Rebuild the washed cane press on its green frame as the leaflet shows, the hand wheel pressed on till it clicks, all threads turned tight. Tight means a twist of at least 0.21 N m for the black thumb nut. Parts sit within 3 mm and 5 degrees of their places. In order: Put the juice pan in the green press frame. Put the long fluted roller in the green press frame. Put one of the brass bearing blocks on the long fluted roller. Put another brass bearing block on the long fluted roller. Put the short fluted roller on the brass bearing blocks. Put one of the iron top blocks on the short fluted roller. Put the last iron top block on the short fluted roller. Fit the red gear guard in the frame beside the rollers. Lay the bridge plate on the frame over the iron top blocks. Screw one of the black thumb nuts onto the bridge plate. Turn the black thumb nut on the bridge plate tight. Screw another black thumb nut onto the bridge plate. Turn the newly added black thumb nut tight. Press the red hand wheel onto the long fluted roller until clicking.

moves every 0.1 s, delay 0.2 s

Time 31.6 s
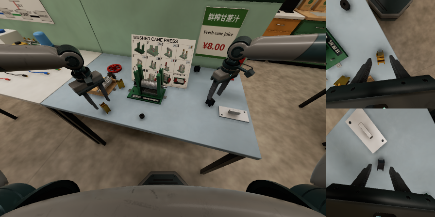C553 R577617364500600500411500454063e641530310 L418621351500600500440500420063e356530296 E500552

hold
hold
L500499499501500500460
L500499499501500500460
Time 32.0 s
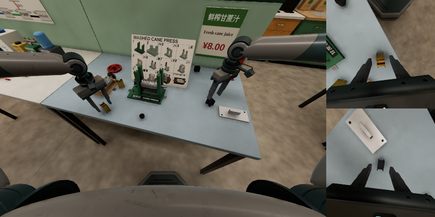C553 R577617364500600500411500454063e641530310 L417627351500600500440500420063e357533297 E500552

L500499499500500500460
L500498499500500500467
hold
hold
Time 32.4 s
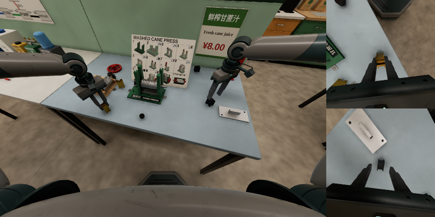C553 R577617364500600500411500454063e641530310 L417627351500600500440501420026e356533297 E500552

hold
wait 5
L501485499500501500500e502491500
L502471500500502500500
L510457503500506500500
